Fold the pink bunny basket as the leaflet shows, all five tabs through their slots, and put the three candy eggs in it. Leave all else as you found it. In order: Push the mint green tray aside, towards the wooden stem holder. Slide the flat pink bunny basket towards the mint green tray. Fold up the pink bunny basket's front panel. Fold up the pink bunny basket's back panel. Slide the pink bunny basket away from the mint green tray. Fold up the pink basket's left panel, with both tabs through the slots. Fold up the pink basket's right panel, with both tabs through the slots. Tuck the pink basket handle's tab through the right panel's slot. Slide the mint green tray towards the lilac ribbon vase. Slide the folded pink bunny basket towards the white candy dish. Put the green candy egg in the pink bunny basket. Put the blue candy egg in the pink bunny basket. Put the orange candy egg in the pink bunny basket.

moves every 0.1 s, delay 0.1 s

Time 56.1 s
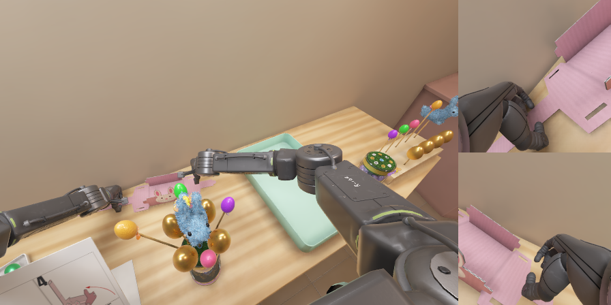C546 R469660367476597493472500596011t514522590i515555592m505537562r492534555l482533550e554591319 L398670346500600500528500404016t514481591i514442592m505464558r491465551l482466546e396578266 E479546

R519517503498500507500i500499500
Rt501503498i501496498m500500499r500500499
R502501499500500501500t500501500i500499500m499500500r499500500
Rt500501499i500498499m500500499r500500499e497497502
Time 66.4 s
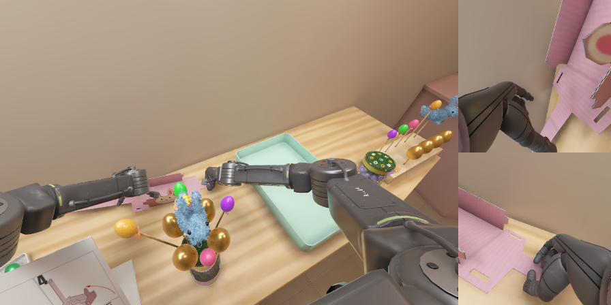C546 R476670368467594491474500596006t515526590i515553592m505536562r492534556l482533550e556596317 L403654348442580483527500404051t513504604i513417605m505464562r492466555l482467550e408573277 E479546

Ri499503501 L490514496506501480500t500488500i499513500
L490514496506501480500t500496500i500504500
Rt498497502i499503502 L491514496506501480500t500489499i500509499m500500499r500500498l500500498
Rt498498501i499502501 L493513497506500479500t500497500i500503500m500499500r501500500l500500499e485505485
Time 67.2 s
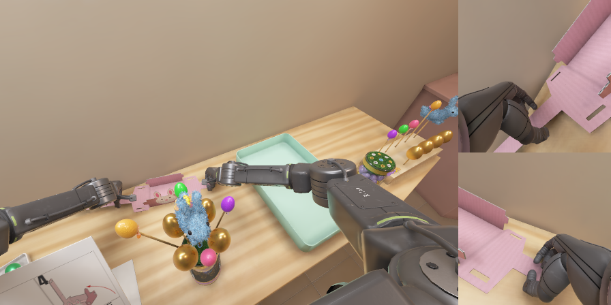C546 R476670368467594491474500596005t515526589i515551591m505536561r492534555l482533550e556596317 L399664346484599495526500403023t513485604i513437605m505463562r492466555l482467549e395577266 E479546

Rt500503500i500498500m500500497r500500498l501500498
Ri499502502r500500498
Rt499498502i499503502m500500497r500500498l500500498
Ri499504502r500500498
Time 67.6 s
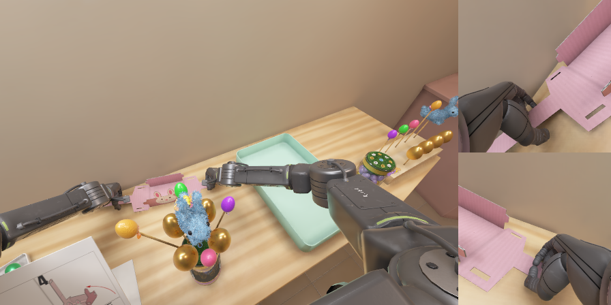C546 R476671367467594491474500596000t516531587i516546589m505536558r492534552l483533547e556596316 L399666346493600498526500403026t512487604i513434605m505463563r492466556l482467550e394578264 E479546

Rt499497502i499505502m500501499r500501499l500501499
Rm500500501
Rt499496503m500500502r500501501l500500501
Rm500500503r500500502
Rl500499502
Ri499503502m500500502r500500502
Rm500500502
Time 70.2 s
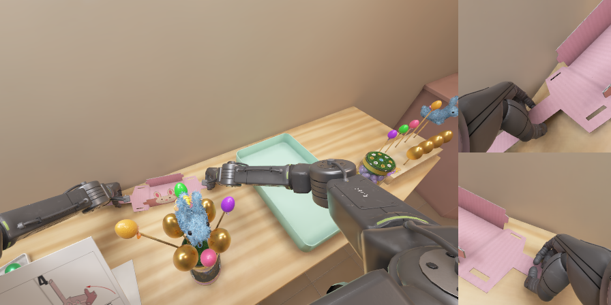C546 R476671368467594492474499596000t515530588i516549589m506536561r492534554l482533548e556596316 L399666347493600498526500403013t513478604i513442605m506464563r492466556l482467550e394578265 E479546

Lt500495498i501509498m500500497r500500497l501500498
L501498499t501493498i501508498
L504489500499500503500t500495499m500500497l501500498
L509479501498500508500m500500497r500500498l500500498
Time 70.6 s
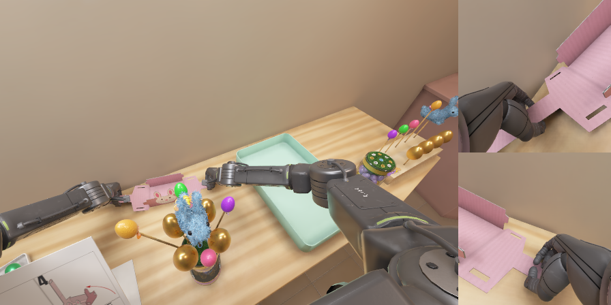C546 R476671368467594492474499596000t515530588i516549589m506536561r492534554l482533548e556596316 L399665346493600498526500403006t513475603i514448604m506464560r492466553l483467548e394578264 E479546

L514472503496500513500r500500498l500500498
L518470504495500517500m500500497r500500498l500500498
L521472505494500520500i500503500r500500498e517482521
L523474506494500521500t501497500m500500498l500499499e523485525
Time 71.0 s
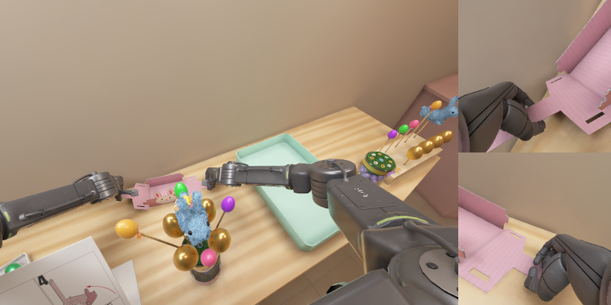C546 R476671368467594492474499596000t515530588i516549589m506536561r492534554l482533548e556596316 L403656348475597493526500403006t513474603i514448604m506463556r492466551l482467546e396572269 E479546

L525477507494500522500t501496499m500499498r500499498l500499499e529488527
L526480507494500522500t501495499i500504499e533491526
L526484506494500522500l500499499
L525487506494500521500i501505499r499499499
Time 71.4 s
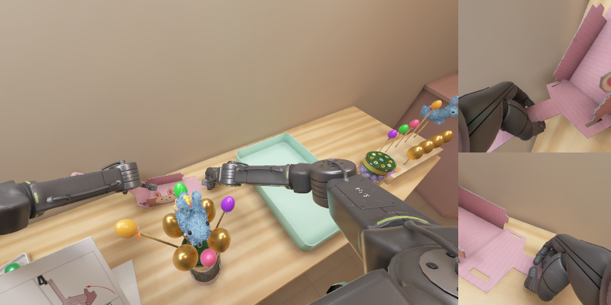C546 R476670368467594492474499596000t515530588i516549589m506536561r492534554l482533548e556596316 L409649349455589488526500403006t513474604i513448604m506462554r492466549l482466545e403569275 E479546

L523491505495500520500
L520493504495500518500
L519496504496500517500
L518497504496500516500
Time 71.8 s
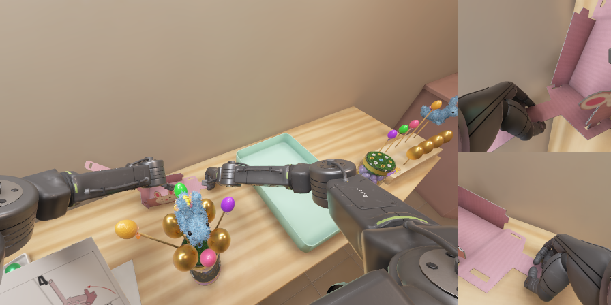C546 R476671367467594492474499596000t515530588i516549589m506536561r492534554l482533548e556596316 L416646351437575483526500403007t512474604i513448605m506462554r491465548l482465544e414569282 E479546

L518498504496500515500
L517499504496499514500t502496499i500503499
L512499502497499510500t502495499i500504499m500500501
Lt502495499i500503499
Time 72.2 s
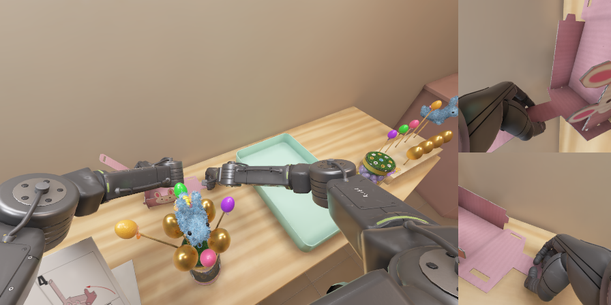C546 R476671367467594492474499596000t515530588i516549589m506536561r492534554l482533548e556596316 L421645353425562479526500403007t512475604i513448605m506462554r491465548l482465544e425573285 E479546

L502499500500500502500i500502499r500500501
L501500500t502496499m500501501l500500501
Lt502495499i501504499
Lt502494499i501505499m500500501
Lt501497500i500502500
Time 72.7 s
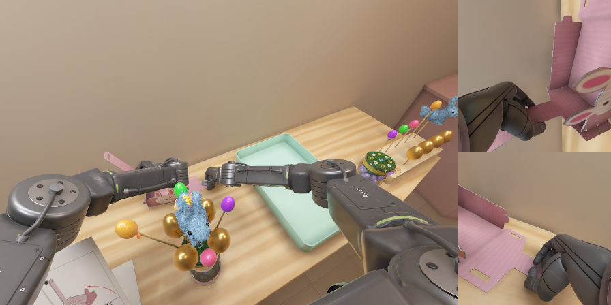C546 R476671368467594492474499596000t515530588i516549589m506536561r492534554l482533548e556596316 L422645353423560479526500404007t512475604i513448604m506463555r491465549l482465545e429574286 E479546

Lt500500499i499500500m500499500l500500499
Lt500501500i500499500
Lt500502500i500499500
Lt501502500i500498500
Lt501502500i500497500
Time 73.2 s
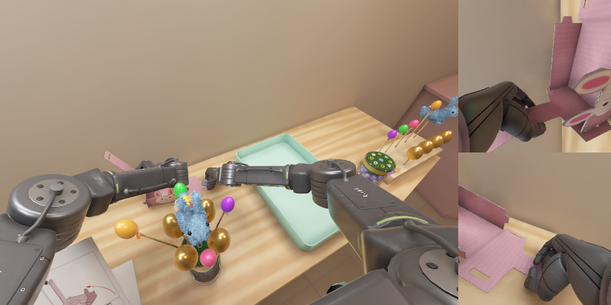C546 R476671368467594492474499596000t515530588i516549589m506536561r492534554l482533548e556596316 L422645353423560479526500404011t512477604i513446605m506462555r491465549l481465544e429575286 E479546

Lt501509500i500490500m500500502r500500502l501501502
Lt501511500i500490500m500501504r500501504l501501503
Lt500507500m500501506l500500503
Lr500501504l500500503
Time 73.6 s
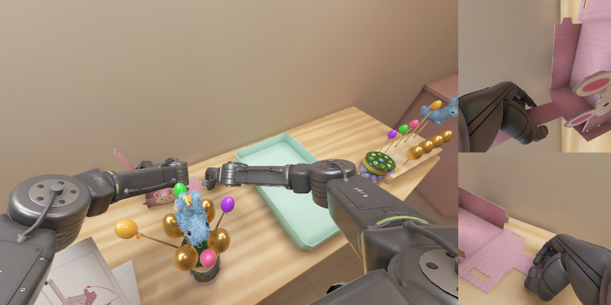C546 R476671367467594492474499596000t515530588i516549589m506536561r492534554l482533548e556596316 L422645353423560479526500404022t513485604i513437605m506463557r491465551l482466546e429575286 E479546

Lm499500503r500500502l500500501
Lr500500502l500500501
L504496500500500498500l500500501
L513489502501500496500m500500501
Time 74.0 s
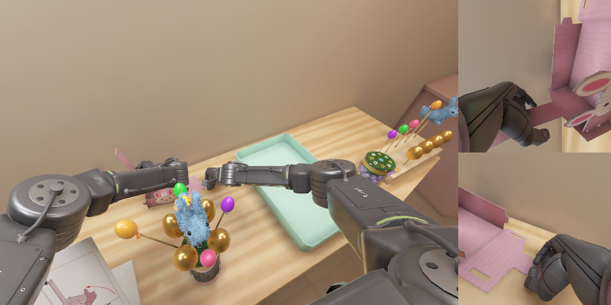C546 R476671367467594492474499596000t515530588i516549589m506536561r492534554l482533548e556596316 L422645353423560479526500404026t513487604i513434605m505463562r491466555l482466548e429575286 E479546

L520483502502501492500t500494500i500505500l501501502e499483504
L522481499502501490500t500488500i500511500e496478504
L519481492502500487500i500511500e486475501
L515482482502499483500t500490500i500511500e473474496
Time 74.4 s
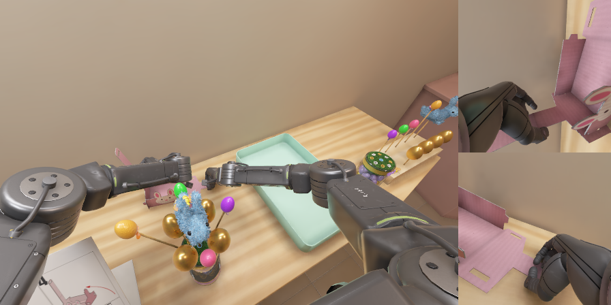C546 R476671367467594492474499596000t515530588i516549589m506536561r492534554l482533548e556596316 L427641354427566481525500403019t513482604i513439605m505463562r491466555l482467550e428570287 E479546

L512483474501499481500t500493500i500508500e466471492
L510483470501499479500t500497499i500503499m500500499r500500499l500500499e465468490
R500499498499501500500 L505485471501499478500t500501500i500501500m501500500r501500500l500500499e462470486
R501491498 L496488476501498477500t500498501i500502501m500500501l501500500
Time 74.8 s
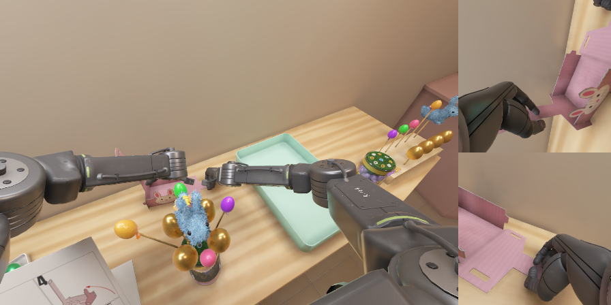C546 R476671367467594492474499596000t515530588i516549589m506536561r492534554l482533548e556596316 L433635347442579482525497403003t513472604i513450605m505463562r491466555l482467550e419560285 E479546

R502487499500501497500t499496502i499504502l501500501e503491506 L489490481501498477500t500498501i500502501m500500501l500500501
R503486500502500491500t499492502i499507501r500500501e499488507 L484491484501498476500t500496500r499500500
R503490499504500486500t499488502i499511501m500500501l500500501e492488508 L482491485502497476500t500495498i501506498m500500499l500500499
R503493499505500482500t499488501i499511500l500500501 L482491485502497476500t500498500i500501500l500500499
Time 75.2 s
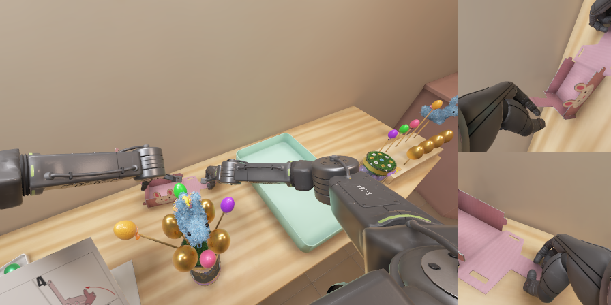C546 R477668367470595492475500597008t514525590i515554591m506537561r492534554l482533549e557593317 L431632340464592483526492404001t513471605i513451606m505463563r492466555l482467550e404554277 E479546

R504495500506500481500 L481493486502497476500l501500500
R504497500505500480500t499497499 L480496490503498476500t500501501l500500501
R503497500504500483500 L479500494505498477500
L478503497507498477500e473511467
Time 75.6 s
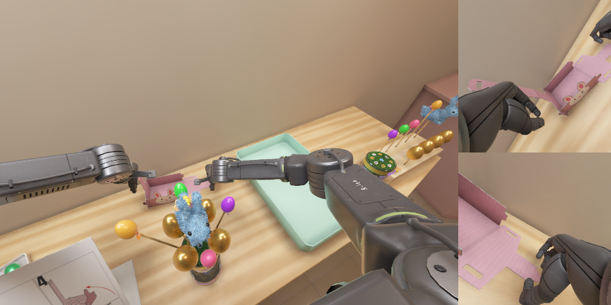C546 R479666368490600498474500597025t513514591i514565592m505537562r492534555l482533550e553591319 L426630336491598484526487404000t513469605i513452606m505463562r491466555l482467550e391554266 E479546

L478505500508497478500e478512470
L477506501509497478500e481512472
L478508503509497478500
R501500499 L479511507510498478500
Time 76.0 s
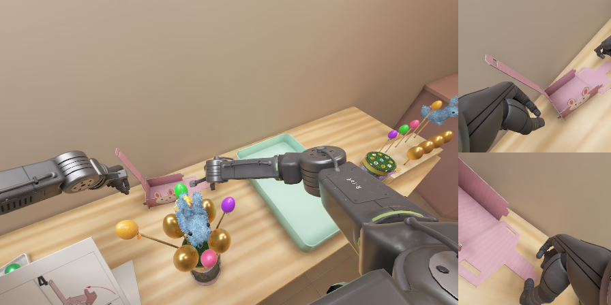C546 R480666368500600500475500597025t513514591i514565592m505537562r492534555l482533550e551590320 L420632336517598493525488404000t513469605i513452606m505463562r491466555l482467550e383558255 E479546

L483514514511498479500
L487519522513498480500
L496522529513498481500
L508523535511498484500
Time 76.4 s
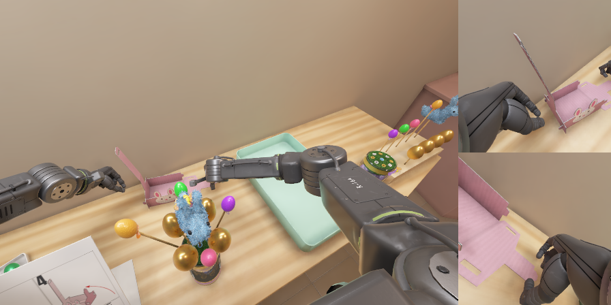C546 R480665368500600500475500597025t513514591i514565592m505537562r492534555l482533550e551590320 L415635341541591504525493403000t513469605i513452606m505463562r491466555l482467550e381564251 E479546

L514519531508498488500
L513512519505499493500
hold
R501499498
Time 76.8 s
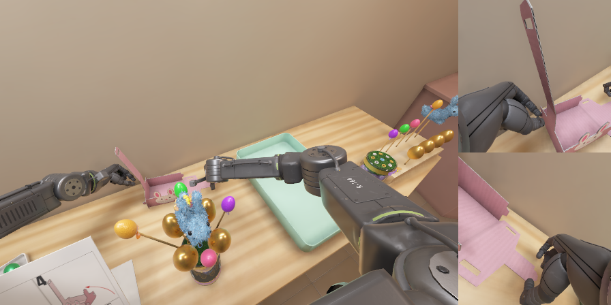C546 R480665368500600500475500597025t513514591i514565592m505537562r492534555l482533550e551590320 L417642351555582514526499403000t513469605i513452606m505463562r491466555l482467550e386575255 E479546

hold
hold
hold
hold
L502499499
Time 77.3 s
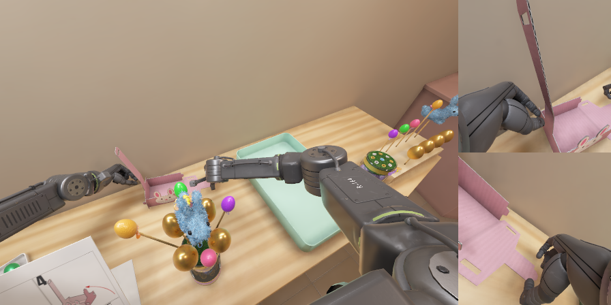C546 R480665368500600500475500597025t513514591i514565592m505537562r492534555l482533550e551590320 L418642352556582515526500403000t513469605i513452606m505463562r491466555l482467550e386576255 E479546

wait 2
R500504500501499500500 L505499499
R499509500 L508498499
R499511500 L510498500500499500500
R500510500 L510499500
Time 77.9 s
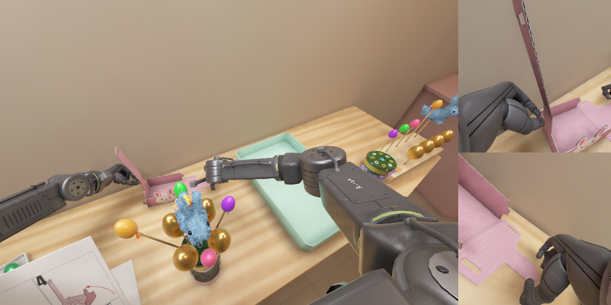C546 R480667368500600500474500597025t513514591i514565592m505537562r492534555l482533550e550590320 L419642352556582515526500403000t513469605i513452606m505463562r491466555l482467550e387575256 E479546

R500508500 L508499500
R500507499
hold
hold
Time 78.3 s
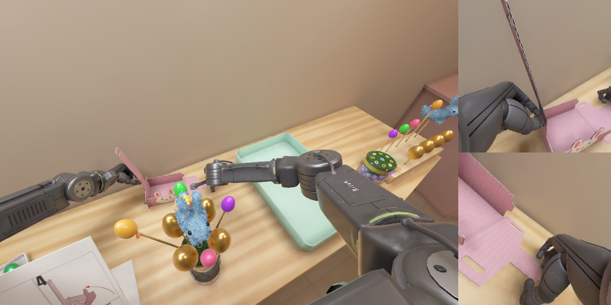C546 R479670368500600501474499597025t513514590i513565591m505537562r492534555l482533550e549592319 L421642352555582515526500404000t513469605i513452606m505463562r491466555l482467550e387574257 E479546

hold
Ri500501501
Rt501499501
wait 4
L500499499
Rt502498501
hold
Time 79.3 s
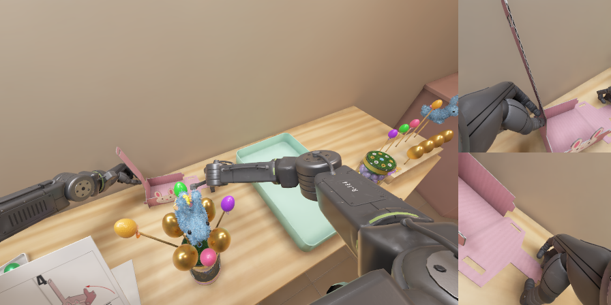C546 R479670368500600501474499597025t513514590i513565591m505537562r492534555l482533550e549592319 L421642352555582515526500404000t513469605i513452606m505463562r491466555l482467550e387574258 E479546

Ri499501502
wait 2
R501503499t501504500i501495500
Rt500505500
hold
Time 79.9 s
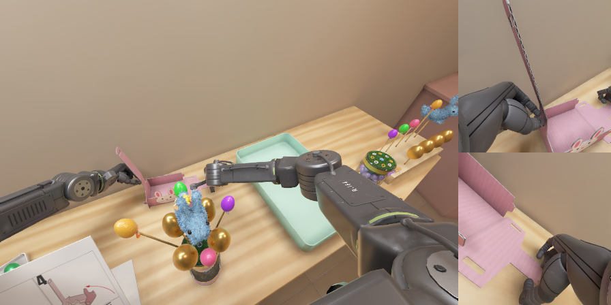C546 R479670369499600501474499596023t514514590i514563591m505537562r492534555l482533550e549592319 L421642352555582515526500404000t513469605i513452606m505463562r491466555l482467550e387574258 E479546

Ri500495500
Ri500496501
Rt500502501i500496501
Rt501504501i501496501
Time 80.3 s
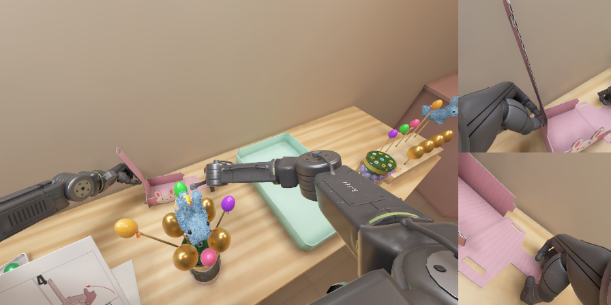C546 R479670369499600501474499596017t513517590i514558591m505537562r492534555l482533550e549592319 L421642352555582515526500404000t513469605i513452606m505463562r491466555l482467550e387574258 E479546

Rt500502500i500500501
Rt500503499i500497499
Rt501506498i501494498m500500497r500500498l500500498
Rt501508498i502491497
Rr500500498l501500498
R501501499500500498500i501491497m500500497r500500498l501500498
R500497499501500495500r500500498
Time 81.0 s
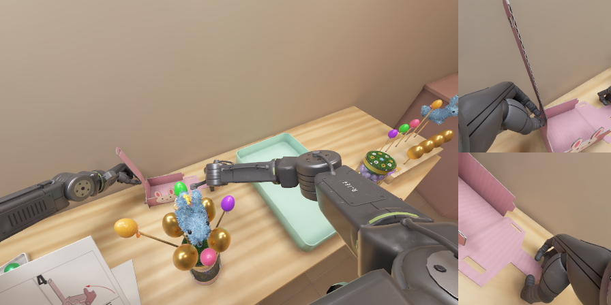C546 R479670369500600501474499596016t514519591i515558591m506537559r492534553l482533548e549592319 L421642352555582515526500404000t513469605i513452606m505463562r491466555l482467550e387574258 E479546

R500492498502500492500e490492503
R499488498503500490500m500500497r499500498l500500498
R498484498504500487500
R497482498504500483500
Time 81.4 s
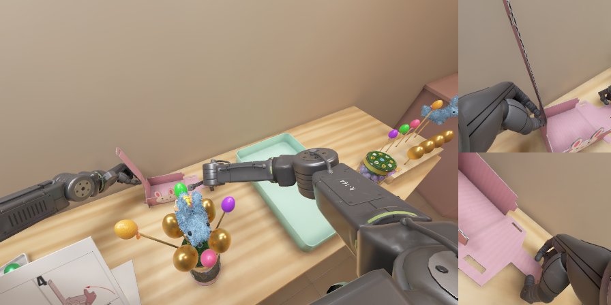C546 R479668368508600503474500596016t514518591i514558592m506537556r492534551l483533546e545590320 L421643352555582515526500404000t513469605i513452606m505463562r491466555l482467550e387574257 E479546

R495481498505500480500t500508497m500501498r500501498l500501498
R493480497506500479500
R492481497506500478500
R491481496506500478500r500501498l500501499
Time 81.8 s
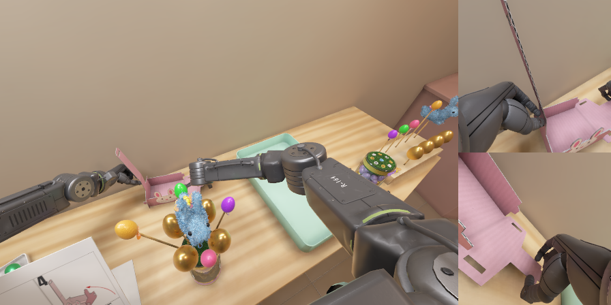C546 R478663368527596508474500596017t514518591i514558592m506538553r492535549l482534544e539588321 L421643352555582515526500404000t513469605i513452606m505463562r491466555l482467550e387574257 E479546

R490482496506500478500e460491495
R488483495506500478500e453482494
R491486496505500482500t500504498i501496498e455477496
R494489498t500499500i500499500r500500501
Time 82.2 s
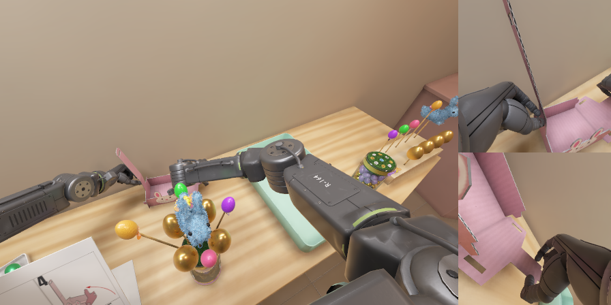C546 R475656367552584514473500596017t514519591i514558592m506538553r492536547l482535543e523583319 L421643352555582515526500404000t513469605i513452606m505463562r491466555l482467550e387574257 E479546

R499493500502500495500i500501500
Rt500498500i500502500 L502499499
Rt499496500i499505500m500500502r500500501l500499502
Ri499505500m500499505r500499504l500499503
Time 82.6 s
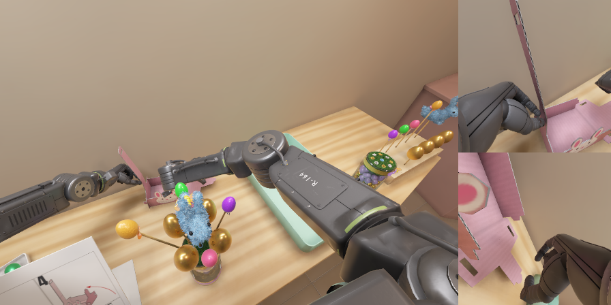C546 R475654367558580516473500596019t514517591i514559592m506538553r492536548l482535543e519580319 L421642352556582515526500404000t513469605i513452606m505463562r491466555l482467550e387574257 E479546

R501500499m500499506l500499502
Rt500500499m500499506l501499504
R504500500499500504500r500500502
R509499501497500511500m500500503l500500503
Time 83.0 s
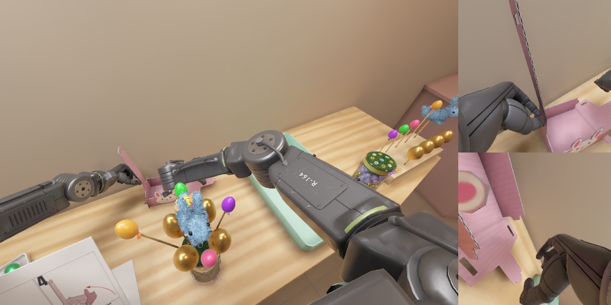C546 R475654367558580516473500596023t513514591i513564592m506536559r492535552l482533546e519580319 L421643352556582515526500404000t513469605i513452606m505463562r491466555l482467550e387574257 E479546

R514498502495500518500r500500502
R517498503494500522500l500500502
R519499504493500524500t501505500i501494500r500499502
R520502505493500525500t501511500i501489500e550496508
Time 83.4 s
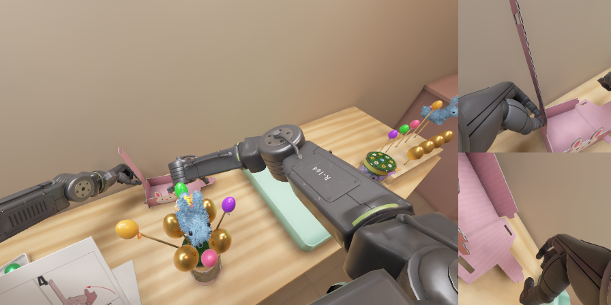C546 R478654368542590512473500596023t514515590i513563592m506536562r492534554l482533550e534578324 L421643352556582515526500404000t513469605i513452606m505463562r491466555l482467550e387574257 E479546

R522506505493500525500t501511500i502488500
R523510505493500524500t500508500i501492500
R523518505494500522500t500505500i501495500
R522529505495500518500t500504500i500497500
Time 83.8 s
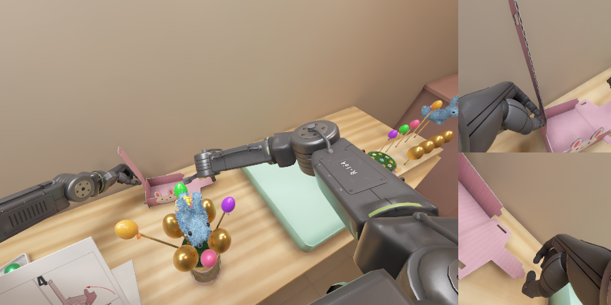C546 R483656369518598505473500596006t514526591i515552592m506536562r492534555l482533550e547578325 L421643352556582515526500404000t513469605i513452606m505463562r491466555l482467550e387574257 E479546

R517529503497500513500t500497500i500498499
R510520501498500508500t500498499i501495498m500500499r500500499l500500499
Rt500501500i500499500m499500500r500500501
hold
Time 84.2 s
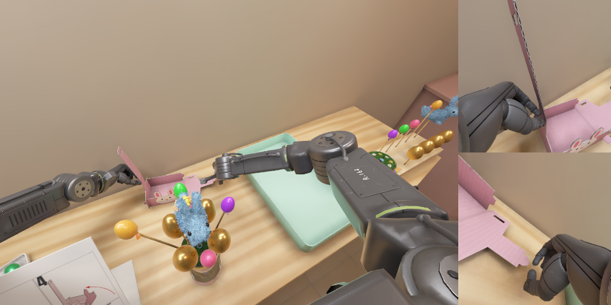C546 R488665370501600500473500596003t514526590i516548591m506536562r492534555l482533550e555583323 L421643352555582515526500404000t513469605i513452606m505463562r491466555l482467550e387574257 E479546

Rt501500500i499501500m500500501r500500501
Rt501503498i501497498m500500499r500500499
R500500499t500502500i500501500m501500500r500500499l500500501
R494504497500501500500t500503499i500498499l501500500 L502500499
R489507495t500505498i500496498m500500498r500501498l501500498 L503501500500501500500
